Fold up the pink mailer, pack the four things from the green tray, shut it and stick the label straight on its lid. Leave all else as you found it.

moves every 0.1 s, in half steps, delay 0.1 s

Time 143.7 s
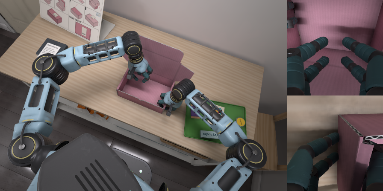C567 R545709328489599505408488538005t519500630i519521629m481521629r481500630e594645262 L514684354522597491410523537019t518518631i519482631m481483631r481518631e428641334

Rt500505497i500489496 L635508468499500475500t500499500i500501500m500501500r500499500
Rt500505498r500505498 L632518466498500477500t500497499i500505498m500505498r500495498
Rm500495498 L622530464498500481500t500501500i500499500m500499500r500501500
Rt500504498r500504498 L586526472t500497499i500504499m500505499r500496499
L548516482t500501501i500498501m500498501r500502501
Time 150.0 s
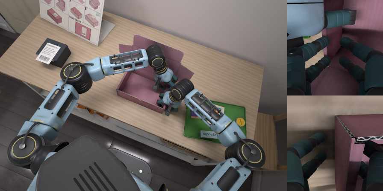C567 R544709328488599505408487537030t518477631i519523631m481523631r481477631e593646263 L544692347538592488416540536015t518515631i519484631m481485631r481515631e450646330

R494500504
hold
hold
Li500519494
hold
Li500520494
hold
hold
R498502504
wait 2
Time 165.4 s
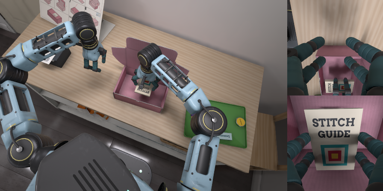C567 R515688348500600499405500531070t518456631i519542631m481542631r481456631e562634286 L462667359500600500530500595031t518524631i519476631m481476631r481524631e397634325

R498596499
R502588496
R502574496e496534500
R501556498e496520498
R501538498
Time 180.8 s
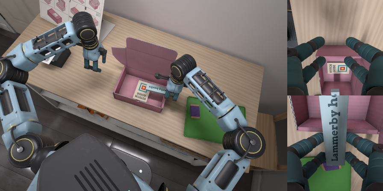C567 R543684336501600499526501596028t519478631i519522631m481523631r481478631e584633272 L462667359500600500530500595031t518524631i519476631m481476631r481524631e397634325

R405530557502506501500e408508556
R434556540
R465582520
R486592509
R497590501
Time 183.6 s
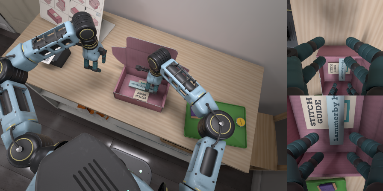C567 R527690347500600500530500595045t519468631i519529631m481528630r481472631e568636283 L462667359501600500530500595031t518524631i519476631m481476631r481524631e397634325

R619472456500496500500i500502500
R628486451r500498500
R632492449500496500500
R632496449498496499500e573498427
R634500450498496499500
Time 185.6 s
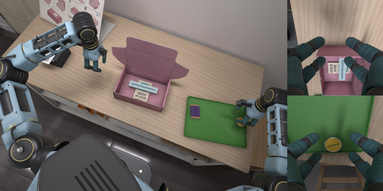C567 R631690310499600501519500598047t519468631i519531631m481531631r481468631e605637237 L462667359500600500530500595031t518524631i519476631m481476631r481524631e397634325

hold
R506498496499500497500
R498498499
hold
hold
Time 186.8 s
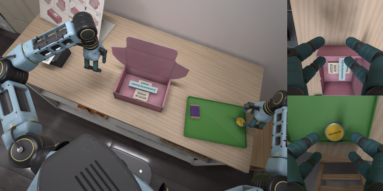C567 R637691308500600500519500598047t519468631i519531631m481531631r481468631e605638237 L462667359500600500530500595031t518524631i519476631m481476631r481524631e397634325

R498522499t500497500i500504500m500504500r500497500e497502505
R498546499e500508504
R499566497r500497500
R499570497
R499564497
R498554499
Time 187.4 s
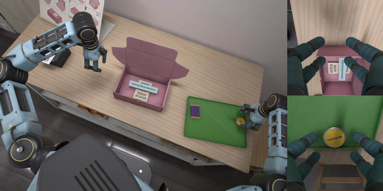C567 R637700308500600500519500598053t519465631i519534631m481534631r481466631e605640238 L462667359500600500530500595031t518524631i519476631m481476631r481524631e397634325

R496542498
R496532498
R499520497
R499510497
hold
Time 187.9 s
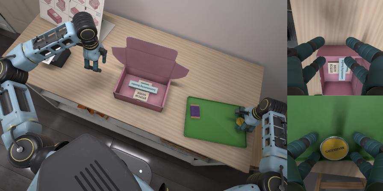C567 R637709308500600500519500598053t519465631i519535631m481535631r481465631e605643238 L462667359500600500530500595031t518524631i519476631m481476631r481524631e397634325

hold
Rt500505500i500495500m500495500r500505500
hold
hold
Rt500504500i500495500m500495500r500505500
Rt500504500i500495500m500495500r500505500
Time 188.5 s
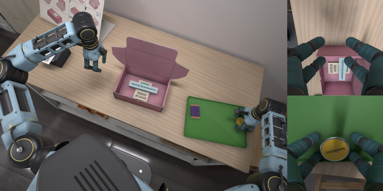C567 R637709308500600500519500598045t519470631i519531631m481531631r481468631e605643238 L462667359500600500530500595031t518524631i519476631m481476631r481524631e397634325

Rt500504500i500495500m500495500r500505500
Rt500504500i500495500m500495500r500505500
Rt500504500i500495500m500494500r500505500
Rt500504500i500495500m500494500r500505500
Rt500504500i500495500m500499499r500500499
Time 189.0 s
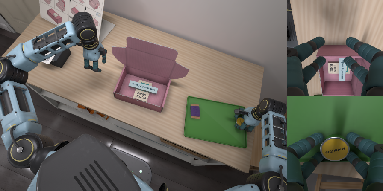C567 R637709308500600500519500598033t519475631i519524631m481526631r481473631e605643238 L462667359500600500530500595031t518524631i519476631m481476631r481524631e397634325

Rt500504500i500495500m500500499
Rt500499500i500499500m500498499r500502499
Rt500502500i500495499m500492499r500508499
Rt500506498i500490497m500486497r500513498
R498498499t500509498i500487496m500484496r500515497
R498492499t500508497r500515496
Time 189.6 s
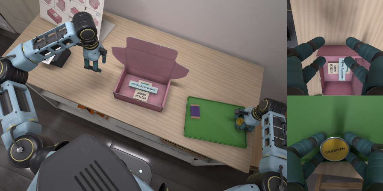C567 R637709308500600500519500598027t519478631i519521631m481524631r481474631e605643238 L462667359500600500530500595031t518524631i519476631m481476631r481524631e397634325

R498480499t500507498
R498464499
R499450497
R499440497
R498438499
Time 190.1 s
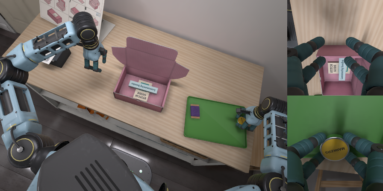C567 R637705308500600500519500598025t519479630i519520631m481524631r481475631e605642238 L462667359500600500530500595031t518524631i519476631m481476631r481524631e397634325

R496454498
hold
hold
R498496499
hold
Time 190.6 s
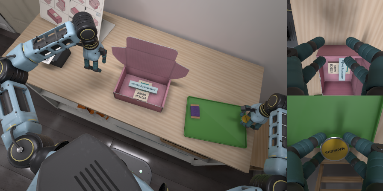C567 R637697308500600500519500598025t519479630i519520631m481524631r481475631e606640237 L462667359500600500530500595031t518524631i519476631m481476631r481524631e397634325

hold
R470472505500490500500
R439450514500480500500e500480496
R403446522500468500500e499478493
R378462527500460500500e499482502
R363478531500456500500
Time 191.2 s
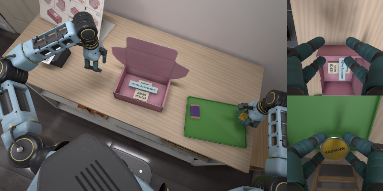C567 R630691310501600501510499599025t519479630i519520631m481524631r481475631e606637236 L462667359500600500530500595031t518524631i519476631m481476631r481524631e397633325

R357484533499454502500
R357486533499454502500
R356486532499454502500
R356486532499452502500
R355486533499452502500e482492553
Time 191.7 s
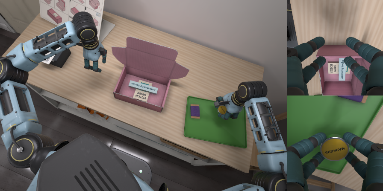C567 R602688316501600500479500598025t519479630i519520631m481524631r481475631e605636239 L462667359500600500530500595031t518524631i519476631m481476631r481524631e397634326

R357488533499452502500e476490564
R357488533501454503500e471490570
R357488533502454501500e465490572
R357488533502454501500e458492577
R357490533500452500500e449490582
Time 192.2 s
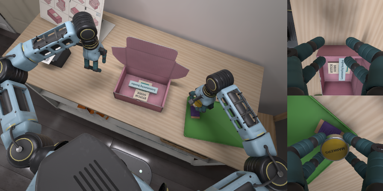C567 R573685324500600500448500586025t519479630i519520631m481524631r481475631e600634252 L462667359500600500530500595031t518524631i519476631m481476631r481524631e397633325

R357492533499452502500
R357496533499454502500
R357496533501454503500
R357498533501454503500
R359500533502452501500
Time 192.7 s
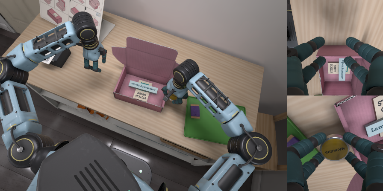C567 R544684331500600500423500564025t519479630i519520631m481524631r481475631e588633268 L462667359500600500530500595031t518524631i519476631m481476631r481524631e397634326

R361500534502452501500e402494573
R365504534502454501500
R390528527502462501500
R420556520502472501500
R457582509
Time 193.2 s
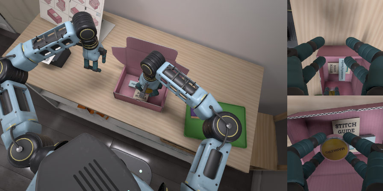C567 R516685338500600500407501536025t519479630i519520631m481524631r481475631e569633283 L462667359500600500530500595031t518524631i519476631m481476631r481524631e397634325

R485592503
R498590499
R501578498
R501558498
R501540498
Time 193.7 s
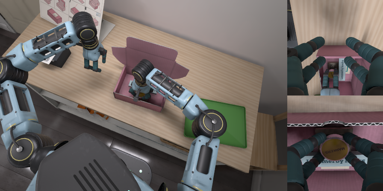C567 R511702339500600500405500530025t519479630i519520631m481524631r481475631e565641285 L462667359500600500530500595031t518524631i519476631m481476631r481524631e397634325

R502522496
hold
hold
hold
hold
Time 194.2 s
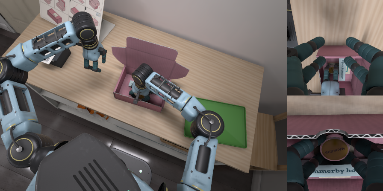C567 R511707339500600500405500530025t519479630i519520631m481524631r481475631e565644285 L462667359500600500530500595031t518524631i519476631m481476631r481524631e397634325

hold
R505502496i501488495m501486496r501514496
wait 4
Rt500504499i500493498m500492498r500508498
Rt500501500i500499500m500499500r500501500
Rt500498500i500502500m500502500r500498500
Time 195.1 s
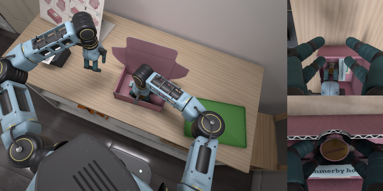C567 R511707339500600501405500530025t519479630i519520630m481524631r481474631e565644285 L462667359500600500530500595031t518524631i519476631m481476631r481524631e397634325

Rt500496500i500504500m500504500r500496500
Rt500490500i500511500m500509500r500491500
Rt500489500i500513500m500510500r500490500
Rt500489500i500509500m500510500r500490500
Rt500492500i500506500m500508500r500492500
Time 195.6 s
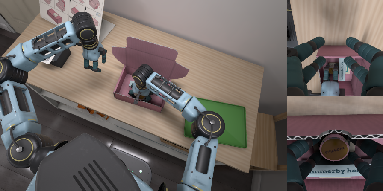C567 R511707339500600501405500530045t519469631i519530631m481531631r481467631e565644285 L462667359500600500530500595031t518524631i519476631m481476631r481524631e397634326

R501494498i500502500m500506500
R501480498t500500501i500498500m500498500r500502500e500488500
R501454498t500504500i500496500m500494500r500506500e503474499
R502420496e504458502
R509398496500504500500t500502500i500501500m500498500r500503500e509450496
